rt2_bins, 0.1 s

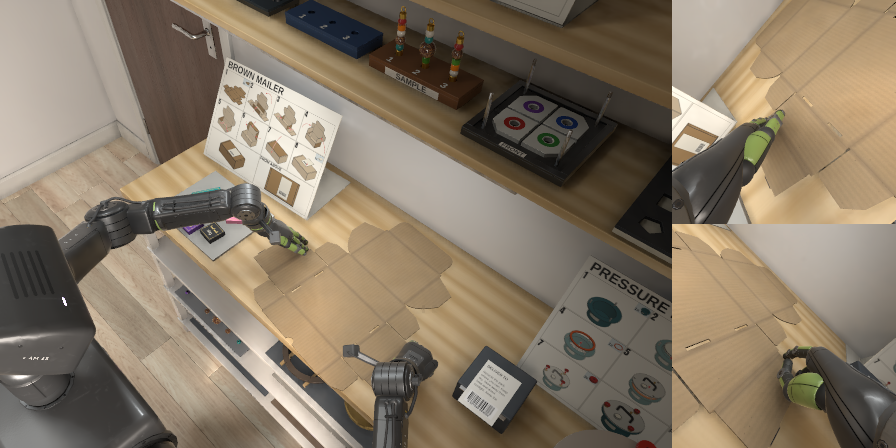R 540 -232 805, 4 1 -100, 98 18 4, 0, tips 33 78 95, 29 112 121, 5 41 64, -10 38 59, -22 37 54. L 536 195 825, -33 6 -94, -93 16 33, 28, tips 56 -104 75, 26 -140 102, 4 -154 101, -18 -145 97, -40 -123 85. Base. Camera 73 -474 1876, 47 46 -75, 70 -72 0

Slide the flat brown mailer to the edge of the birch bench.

0 119 129 128 128 128 128 255 128 128 128 128 127 128 128 128 128 128 128 128 128 128 128 115 129 128 128 128 128 184 128 128 128 128 128 128 128 128 128 128 128 128 128 128 128 128 128 128
